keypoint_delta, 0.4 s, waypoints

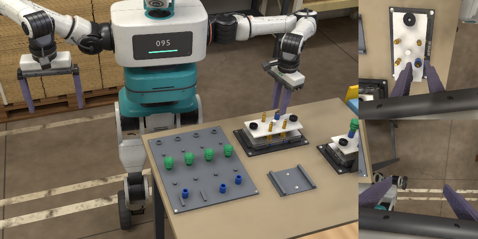R -353 736 950, 0 100 0, -99 0 -17, 128. L 364 888 1141, 0 100 0, -48 0 88, 31. Base. Camera 991, 1 64 77, 100 -1 0

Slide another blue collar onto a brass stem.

R500500500 L467480447500500500501501501 B500500500
